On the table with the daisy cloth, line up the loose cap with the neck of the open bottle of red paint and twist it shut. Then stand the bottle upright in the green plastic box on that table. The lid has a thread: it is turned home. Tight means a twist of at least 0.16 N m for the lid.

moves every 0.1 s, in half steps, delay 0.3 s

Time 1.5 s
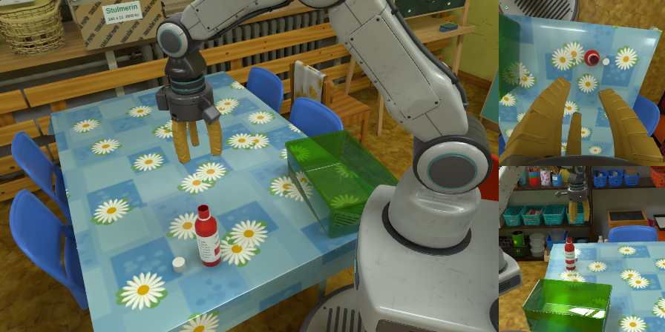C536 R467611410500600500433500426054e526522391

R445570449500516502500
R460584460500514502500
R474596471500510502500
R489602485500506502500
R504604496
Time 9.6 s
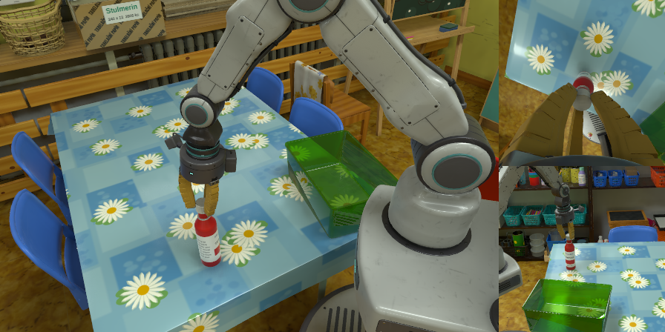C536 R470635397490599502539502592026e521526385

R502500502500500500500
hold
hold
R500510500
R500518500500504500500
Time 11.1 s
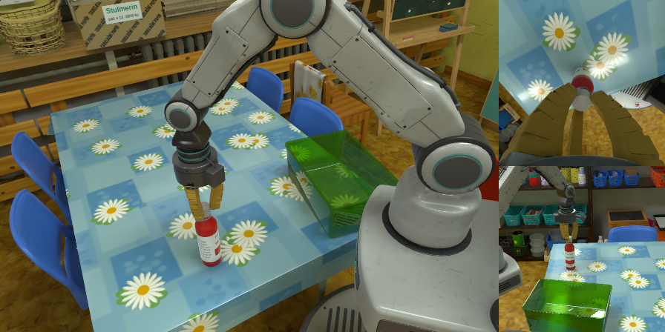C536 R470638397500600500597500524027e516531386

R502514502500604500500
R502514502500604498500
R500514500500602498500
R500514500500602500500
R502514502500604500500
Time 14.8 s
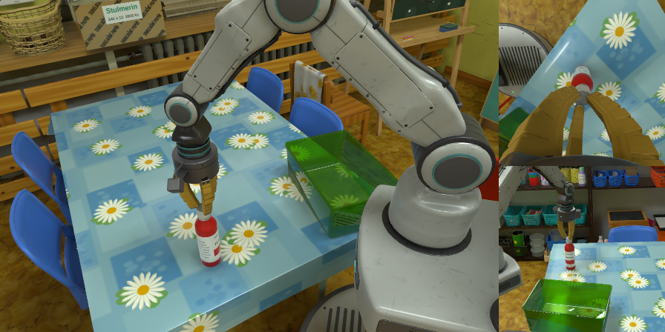C536 R470636397499600500400499510015e518529386

R506528502498570498500
R506528502498576498500
R506528500498576496500
R506528500498564496500
R506526500498550496500
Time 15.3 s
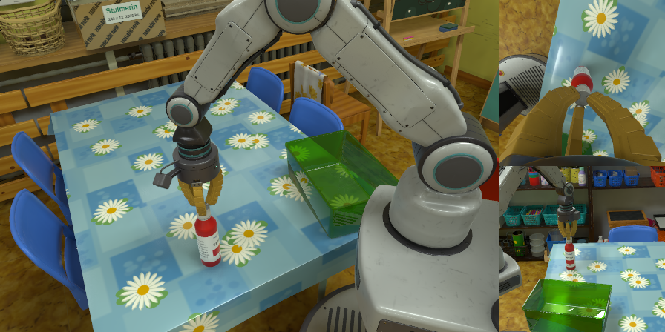C536 R470636397498600501417498556015e518529386

R506526500498530496500
hold
hold
R504506502
R502488502
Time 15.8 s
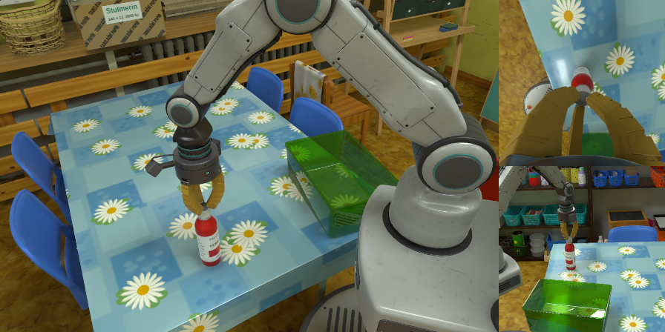C536 R470636397499600500449499586013e517529386

R498486502
R498488500500500500532
R500496500
hold
R500502502
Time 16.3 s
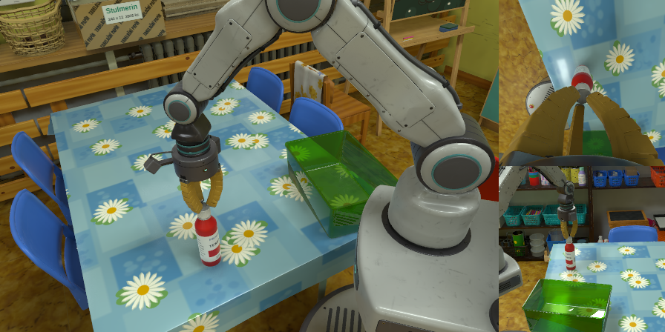C536 R470634397500600500450500586014e518528386

hold
hold
hold
hold
hold
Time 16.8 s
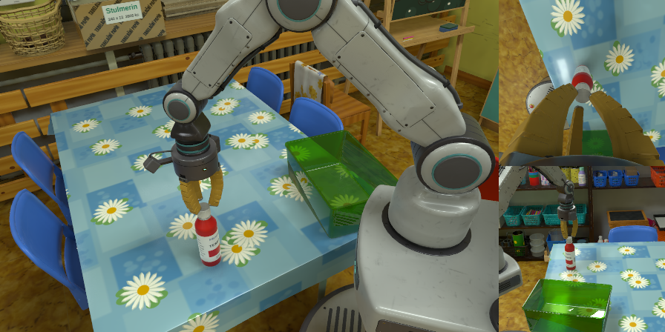C536 R470634397500600500450500586029e518528386

hold
R500518502
R500536502500500500460
R500530502500500500460
R500512502500500500460
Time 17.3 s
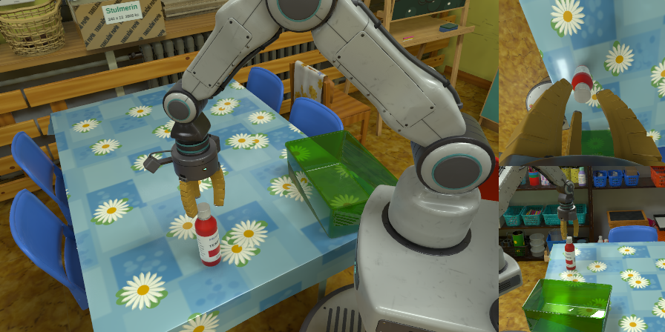C536 R470634397500600500450500586047e518529386

hold
R500502502500500500460
R500500502500500500462
hold
hold
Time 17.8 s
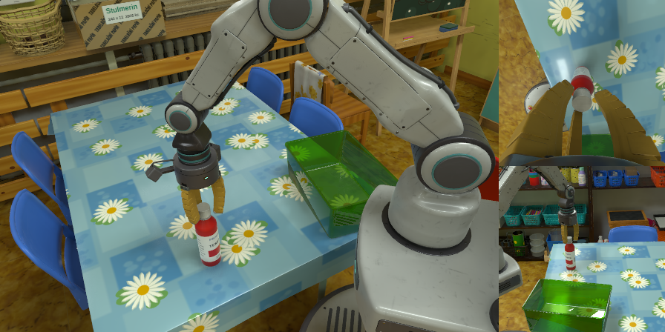C536 R470639397500600500450500586034e516531387

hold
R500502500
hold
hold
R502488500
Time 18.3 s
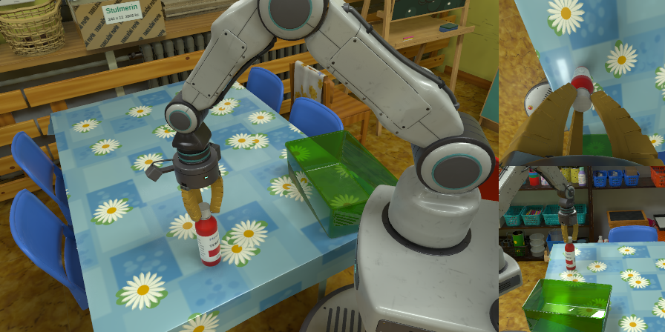C536 R470639397500600500450500586026e516531387

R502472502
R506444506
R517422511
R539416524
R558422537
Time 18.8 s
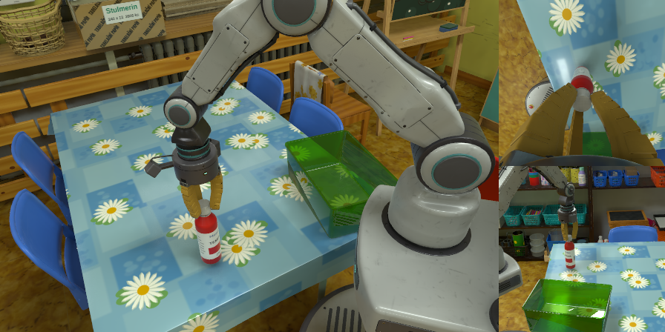C536 R470635397500600500450500586027e517530386

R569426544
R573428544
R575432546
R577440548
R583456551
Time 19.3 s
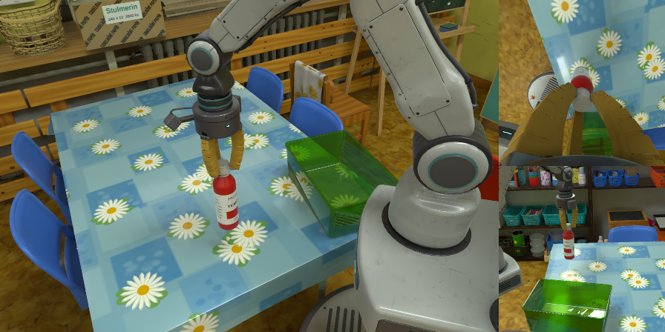C536 R484613406500600500450500586029e534516387

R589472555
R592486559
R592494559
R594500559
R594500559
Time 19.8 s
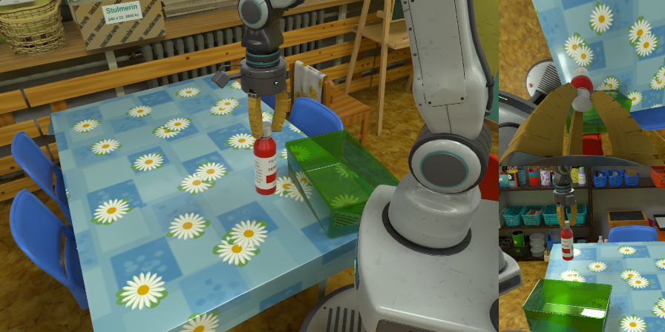C536 R507601420500600500450500586027e553507387

R594500559
R594500559
R592500559
R592502559
R585508555
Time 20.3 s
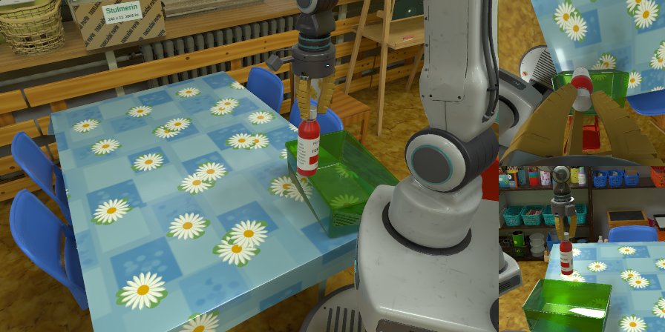C536 R533601435500600500450500586026e565505389

R573514548
R546518533
R521522517
R504516506
hold
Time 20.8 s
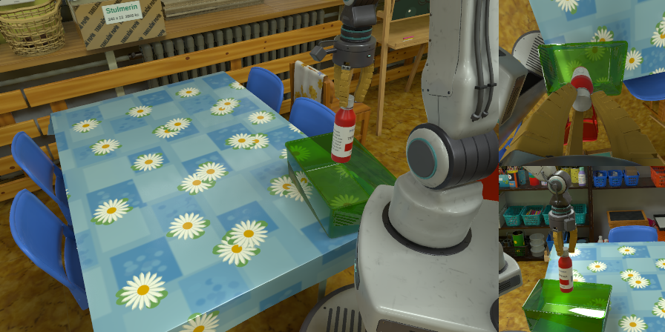C536 R556603449500600500450500587026e571506395

hold
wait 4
R498500502
hold
R498498500
hold
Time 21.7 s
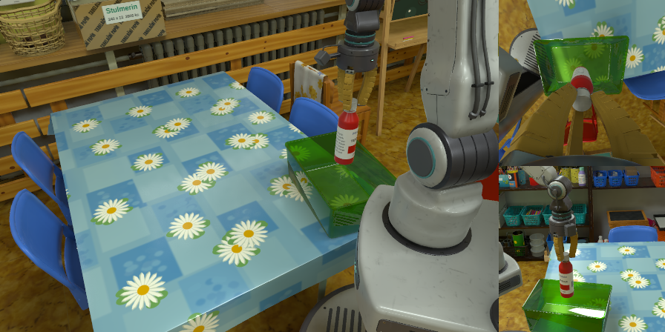C536 R557606450500600500450500586026e571507398

hold
R498510500
R498522500
R500542500
R500560500
R498576500
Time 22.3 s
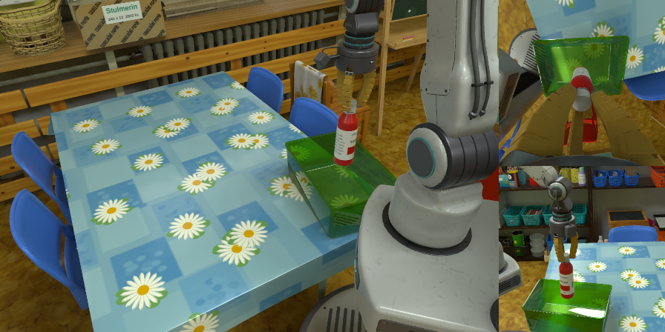C536 R557608451500600500450500586026e570507399

R498582500
R500576500
R500564500
R500546500
R500532500
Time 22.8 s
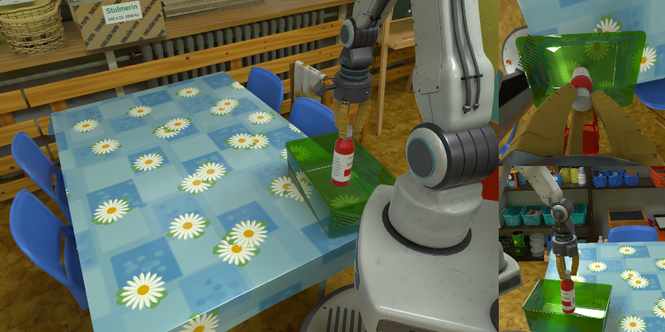C536 R557629451500600500450500586026e567514413

R498522500
R498518498500500500527
R500512500
R500510500
hold
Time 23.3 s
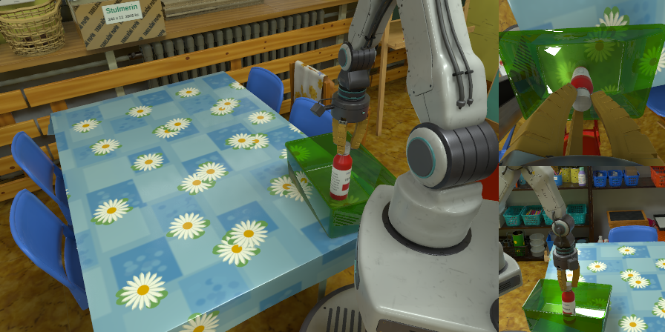C536 R557638451500600500450500586026e565519420

hold
hold
hold
hold
hold
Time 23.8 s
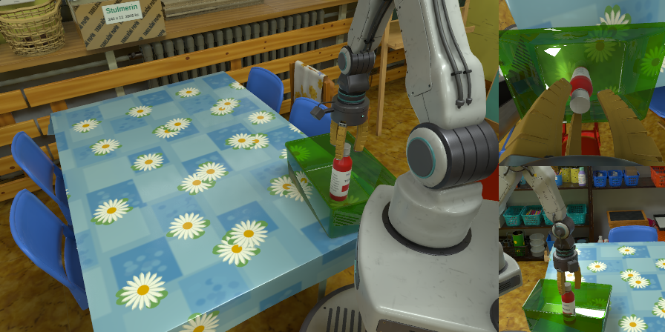C536 R557639451500600500450500586050e565519421

R498488500500500500536
R498472500
R500450500
R500432500
R500422500
R498424500
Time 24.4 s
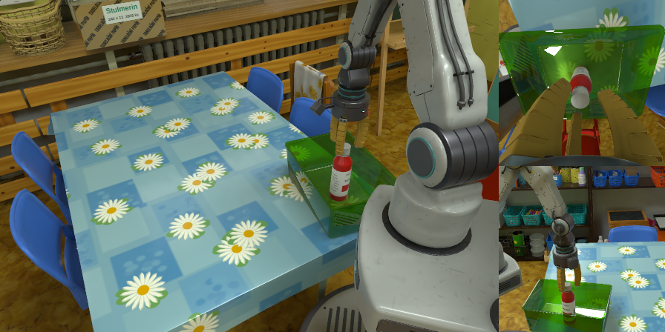C536 R557633451500600500450500586055e566516416

R498444500
R500466500
R500486500
hold
hold
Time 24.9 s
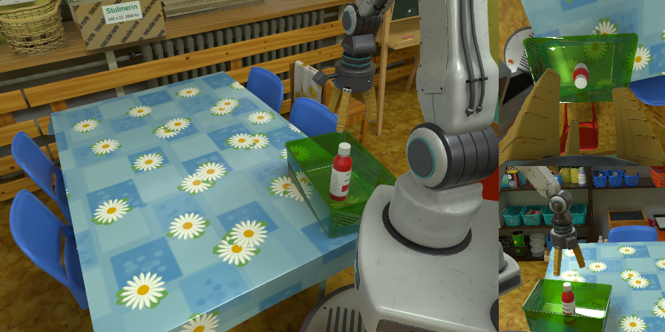C536 R557617450500600500450500586087e569510405

R498500500
hold
hold
hold
hold
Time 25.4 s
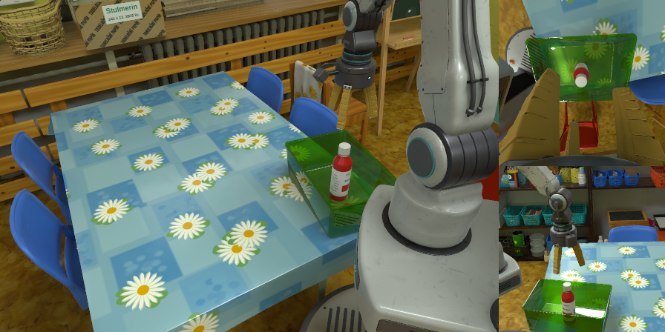C536 R557615450500600500450500586087e569509404

hold
hold
hold
hold
hold
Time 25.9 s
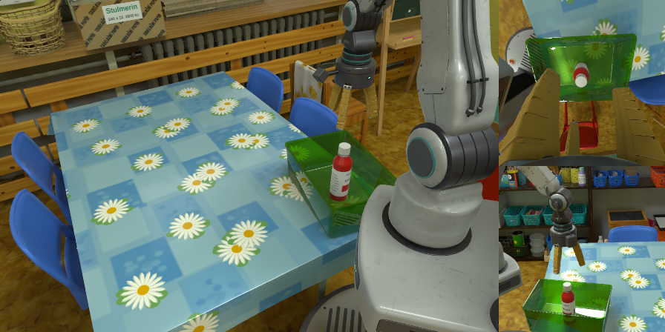C536 R557615450500600500450500586087e569509404

done
